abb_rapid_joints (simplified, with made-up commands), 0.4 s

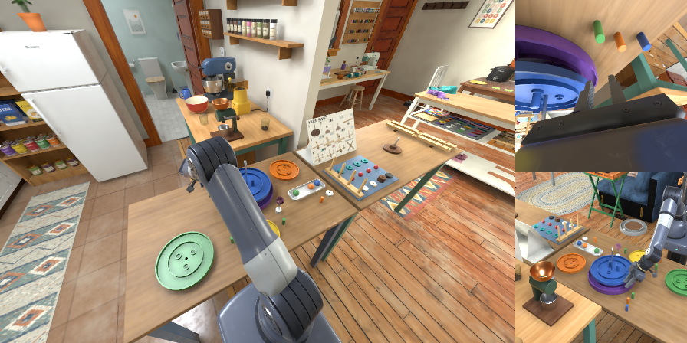R joints -9 57 66 -42 46 84, 692 -4 105, 37 -43 -82, 74 67 -1, 29. Torso joints 516. Base. Head -30 42. Camera 14 112 749, 64 -37 -67, -49 -87 0
MoveAbsJ [-9.4,56.9,65.7,-42.3,46.0,84.4], v10, fine, tool0;
g_MoveTo 29.2;
Set_torso [516.3];
Set_base [0.0,0.0,0.0];
Set_head [-29.6,42.1];

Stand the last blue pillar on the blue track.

MoveAbsJ [-15.1,71.7,42.0,-43.1,57.2,87.2], v300, fine, tool0;
Set_base [-0.1,0.0,0.0];
